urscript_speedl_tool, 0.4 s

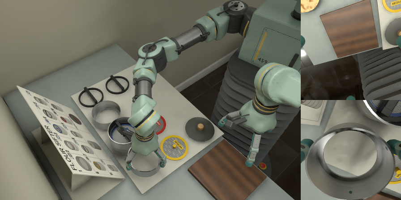R -14 839 429, 0 100 0, 82 0 57, 118, tips 0 -69 148, 58 32 147, -58 33 147. L 289 655 400, 0 100 0, -79 0 62, 142, tips 0 82 147, 71 -41 147, -71 -41 147. Base. Camera 1795, 0 77 64, 100 -1 0

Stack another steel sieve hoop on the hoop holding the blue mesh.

speedl(in_tool([0.094, -0.002, -0.154, 0.00, 0.00, 0.00]), a=5) # right
rq_move(69) # right
set_thumb([0.000, 0.000, 0.000]) # right
set_index([0.000, 0.000, 0.000]) # right
set_middle([0.000, 0.000, 0.000]) # right
speedl(in_tool([0.000, 0.000, 0.000, 0.00, 0.00, 0.00]), a=5) # left
rq_move(0) # left
set_thumb([0.000, 0.000, 0.000]) # left
set_index([0.000, 0.000, 0.000]) # left
set_middle([0.000, 0.000, 0.000]) # left
set_base([0.000, 0.000, 0.000])
